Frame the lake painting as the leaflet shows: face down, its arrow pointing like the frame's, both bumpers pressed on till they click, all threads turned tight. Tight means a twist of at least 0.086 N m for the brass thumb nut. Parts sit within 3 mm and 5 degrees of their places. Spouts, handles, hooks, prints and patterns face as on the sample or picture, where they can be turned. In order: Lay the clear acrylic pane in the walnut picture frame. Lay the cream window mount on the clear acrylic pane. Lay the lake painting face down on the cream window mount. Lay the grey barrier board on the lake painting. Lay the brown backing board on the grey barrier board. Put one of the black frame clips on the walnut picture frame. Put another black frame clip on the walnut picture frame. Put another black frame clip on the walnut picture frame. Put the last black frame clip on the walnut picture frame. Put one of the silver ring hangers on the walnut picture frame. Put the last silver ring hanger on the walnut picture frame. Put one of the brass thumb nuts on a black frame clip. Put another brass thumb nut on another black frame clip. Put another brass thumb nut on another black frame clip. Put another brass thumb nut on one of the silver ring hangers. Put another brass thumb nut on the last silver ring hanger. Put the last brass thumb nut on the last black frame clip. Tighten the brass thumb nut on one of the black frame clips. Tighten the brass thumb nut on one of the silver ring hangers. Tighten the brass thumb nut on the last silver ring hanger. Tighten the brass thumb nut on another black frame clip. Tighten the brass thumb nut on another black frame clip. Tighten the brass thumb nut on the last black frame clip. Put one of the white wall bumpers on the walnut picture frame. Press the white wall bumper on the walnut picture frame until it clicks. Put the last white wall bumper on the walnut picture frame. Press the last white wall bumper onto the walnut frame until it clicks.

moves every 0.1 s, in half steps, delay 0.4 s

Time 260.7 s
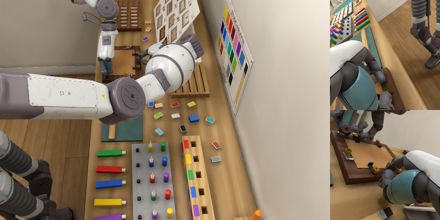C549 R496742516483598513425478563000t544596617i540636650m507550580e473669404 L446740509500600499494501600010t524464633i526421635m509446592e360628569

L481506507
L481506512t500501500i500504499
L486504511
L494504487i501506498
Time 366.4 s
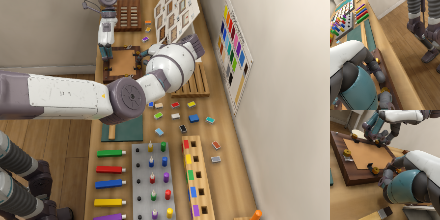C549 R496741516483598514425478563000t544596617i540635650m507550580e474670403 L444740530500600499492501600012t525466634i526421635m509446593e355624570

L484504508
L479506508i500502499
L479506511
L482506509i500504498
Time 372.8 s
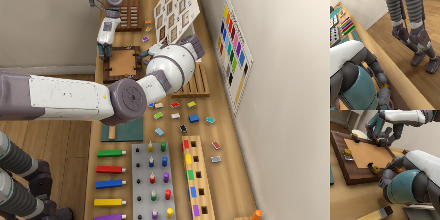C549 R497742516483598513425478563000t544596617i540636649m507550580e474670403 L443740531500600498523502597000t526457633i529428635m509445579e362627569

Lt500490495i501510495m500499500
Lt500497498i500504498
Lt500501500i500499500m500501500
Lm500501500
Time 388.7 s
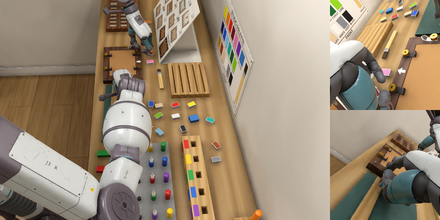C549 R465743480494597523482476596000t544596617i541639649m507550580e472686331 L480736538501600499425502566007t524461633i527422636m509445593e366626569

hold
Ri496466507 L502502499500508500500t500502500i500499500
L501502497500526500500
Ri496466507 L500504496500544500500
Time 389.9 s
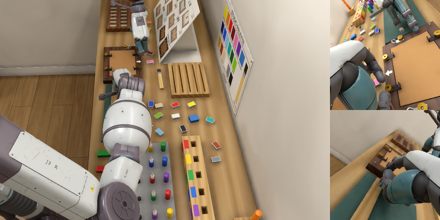C549 R465743480494597523482477596000t544596617i540637649m507550580e472686331 L478737536501600498481502598009t524463633i527421636m509445593e379632566

L490508487
L492504486
L504502491
L516502492
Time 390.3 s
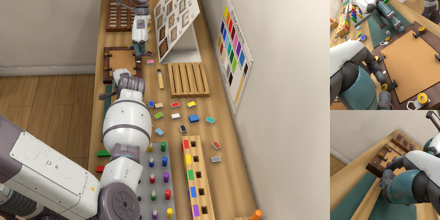C549 R465742481494597522482477596000t544596617i540637649m507550580e472686331 L477740535501600499492501600009t524463633i527421636m509445593e383633564

Ri496466507 L525504494t500498499
L526504493t499497499
L523502491
Ri496466507 L515502505t499496499
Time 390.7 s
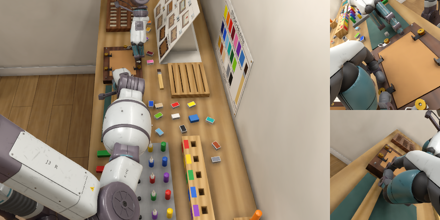C549 R465742481494597522482477596000t544596617i539635650m507550580e472686331 L477740533501600499492501600011t525465634i527421636m509445593e382633564

L504502533t500495498
L496502543
L491502527t501500500
L487504510t500501501
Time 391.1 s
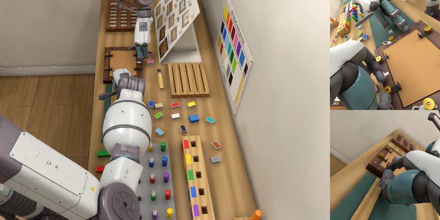C549 R465742480494597523482477596000t544596617i540636650m507550580e472686331 L481740533500600499492501600010t524464634i527421636m509445593e386634563

L485504507i500503498
Ri496465507 L484506505i500504498
L483506506t500501500i500505498
L485504495i501506498
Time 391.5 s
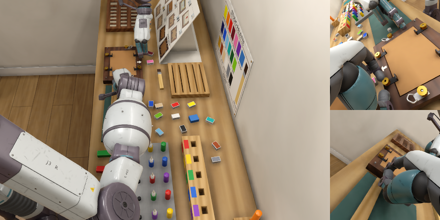C549 R465742480494597522482477596000t544596617i540636650m507550580e472686331 L479739538501600499492501600010t524462633i526418637m509445593e384634564

L494504475i501507498
L504504469i501506497
Ri496466506 L514504480i500501500
L519502493i500498501
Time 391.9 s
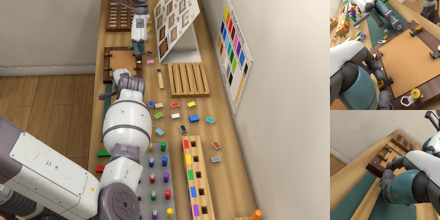C549 R465742480494597522482477596000t544596617i540636650m507550580e472686331 L476740537500600499492501600010t524463633i526418636m509445593e381633565

L524502497
L523502495
L522504494t499497499
Ri496468506 L515504505
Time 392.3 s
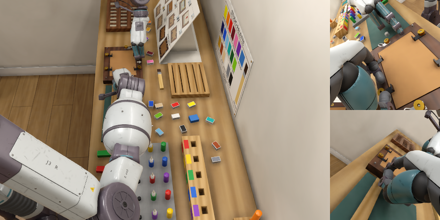C549 R465742481494597523482477596000t544596617i540635650m507550580e472686331 L477740533500600499492501600010t525465634i526423635m509445593e382634564

L504502530t499496499
R503540489 L495502541
R503540489i496468506 L489502528t500499500
L487506510t500501500
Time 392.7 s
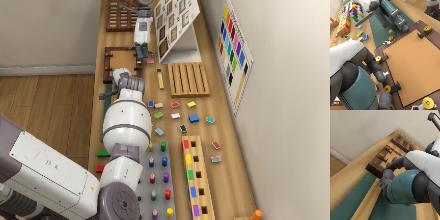C549 R465742481494597523482477596000t544596617i540635650m507550580e472686331 L481740533500600499492501600010t524464634i526421635m509445593e385635563

L484506505i500503499
L482506504
L481506507i500505498
L486508497i501505498
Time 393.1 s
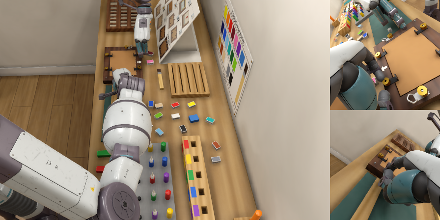C549 R465742480494597522482477596000t544596617i540636650m507550580e472686331 L480739538501600499492502600010t524462633i526418636m509445593e384634563

L493508476i501507498e497494502
L502506468i501506498
L514502480i500501500
L519504493i499498501
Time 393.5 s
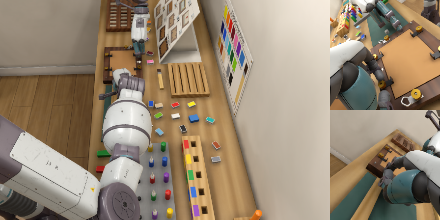C549 R465742480494597522482477596000t544596617i540636649m507550580e472686331 L476739537501600499492501600011t524463633i526418636m509445593e381634564

L524502497
R503540489i497468507 L523502495i500498501
Ri497469507 L522504494i500499500
L515504505t499497499
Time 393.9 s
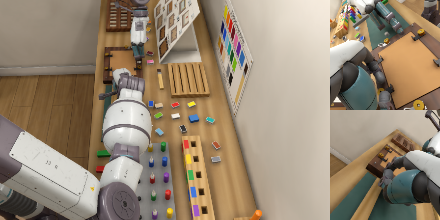C549 R465742481494597522482477596000t544596617i540636650m507550580e472686331 L477740533500600499492501600010t525464633i526423635m509445593e382633564

L503504531t499496499
L493504542
L489502528t501500500
L489502509t500501500
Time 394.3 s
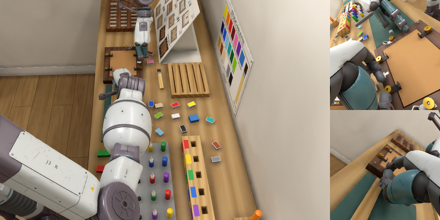C549 R465742480494597522482477596000t544596617i541636650m507550580e472686331 L481740533500600499492501600011t524464634i526421635m509445593e386634563

L486504504
Ri495467507 L483506503i501504499
L483506506i501505498
L491506501i501506498
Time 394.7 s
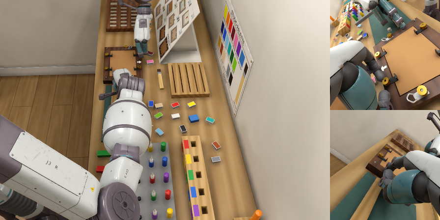C549 R465742480494597522482477596000t544596617i541637650m507550580e472686331 L479739538501600499492501600010t524462633i525417636m509445593e384634563

L506506491i501507498
L513504487i501507498
hold
Li500503499
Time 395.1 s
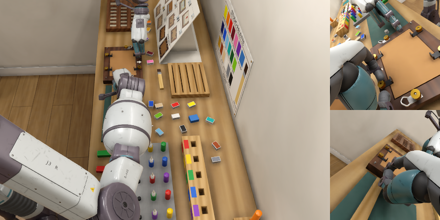C549 R465742480494597522482477596000t544596617i540637650m507550580e472686331 L476740537501600499492501600011t524463633i526417636m509445593e382633564

Ri496467506 L501504502i500501499
Li500501500
Li500500501
Li500499500
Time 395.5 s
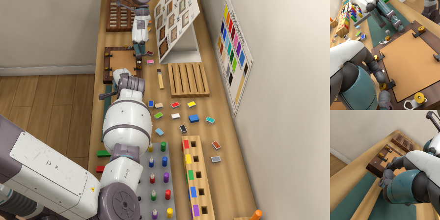C549 R465742480494597522482477596000t544596617i540636650m507550580e472686331 L478740536500600499492501600008t524463633i526424634m509445593e383634564

L503504501i500499500
Ri497468506 L503506501
Li499498501
hold
Ri496469506 L501502502
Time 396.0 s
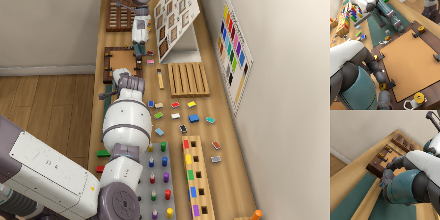C549 R465742481494597522482477596000t544596617i540636650m507550580e472686331 L478740536501600499492501600008t524463633i527423634m509445593e383634564

L500502500
L495502489498502501500
L492502479498504501500
L501502483
L514502492t501499500
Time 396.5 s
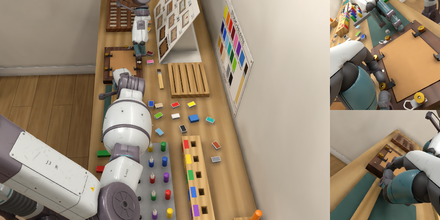C549 R465742481494597522482477596000t544596617i540636650m507550580e472686331 L478740535500600499492501600009t524463633i526421635m509445593e383634564

L522504494
L525504494t500497499
Ri497470506 L525504492
L522504494t498496499
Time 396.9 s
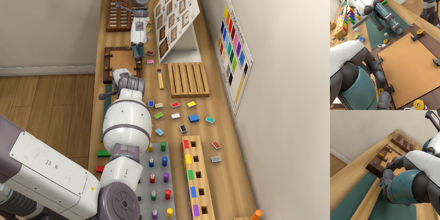C549 R465742481494597522482477596000t544596617i540635650m507550580e472686331 L477740533500600498493502600011t524465634i526421635m509445593e383634564

L510504517t498495499
L500504542t499494499
Ri497471507 L493502537t500498499
L489502516t500501500
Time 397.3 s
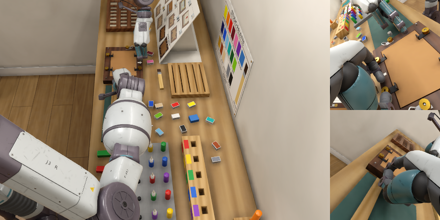C549 R465742480494597522482477596000t544596617i540635650m507550580e472686331 L481740532500600498493502600012t525466634i526421635m509445593e386635563

L485504507
Ri496470507 L483506506i501504498
L483506506t501501500i501505498
L485506502i501506498
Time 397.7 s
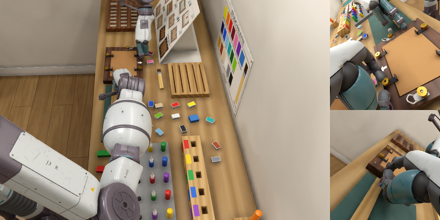C549 R465742480494597522482477596000t544596617i541636650m507550580e472686331 L481740537500600498494502600009t524461633i525418636m509445593e385635563

L490506487i501507498
Ri496469506 L497506472
L508504474e509496499
L518504487i500499500
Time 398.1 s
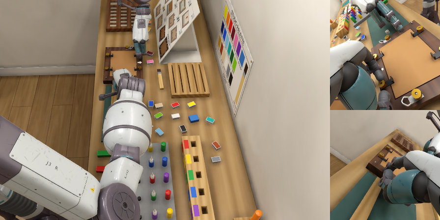C549 R465742480494597522482477596000t544596617i540637650m507550580e472686331 L477739537500600498493502600011t524463633i525417636m509445593e382634564

L523502495i500498501
L522504498t499499500
Ri497471506 L523504495t498498500i500498501
Ri497472506 L520504495t498497500
